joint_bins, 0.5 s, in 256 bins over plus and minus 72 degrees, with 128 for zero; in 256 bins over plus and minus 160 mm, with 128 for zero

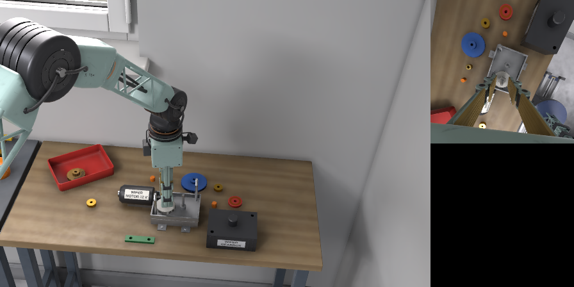R joints 30 52 84 0 45 48, 811 -448 80, 0 0 -100, -98 -21 0, 36. Torso joints 143. Camera -290 -601 1237, 76 1 -65, 6 -100 5

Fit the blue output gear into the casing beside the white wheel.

128 131 111 128 142 135 61 128
